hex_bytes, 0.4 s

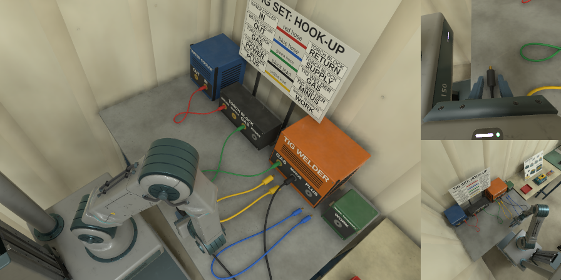R -45 954 371, -39 69 61, 84 1 54, 32. Base. Camera 1852, 4 81 58, 100 -5 0

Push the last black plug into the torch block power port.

7A57FE8F5800800800B63800800800
